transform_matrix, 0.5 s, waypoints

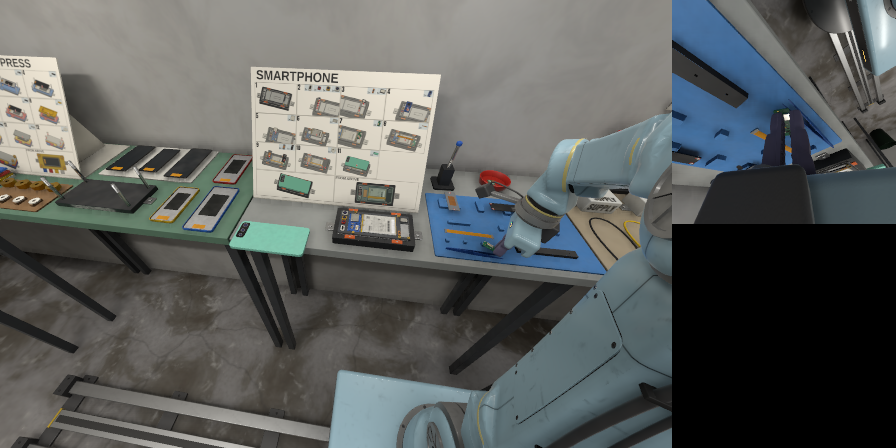R 389 -96 22, -3 17 -99, -89 45 10, 6. Base. Head 8 46. Camera 20 196 427, 69 10 -72, 14 -99 0
matrix: -0.464 -0.886 -0.028 0.389 -0.875 0.453 0.168 -0.096 -0.137 0.102 -0.985 0.022; gripper: 0.006
base: 0.000 0.000 0.000
head: 0.141 0.802

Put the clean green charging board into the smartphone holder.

matrix: -0.291 -0.956 -0.044 0.395 -0.949 0.283 0.137 -0.081 -0.119 0.081 -0.990 0.063; gripper: 0.000
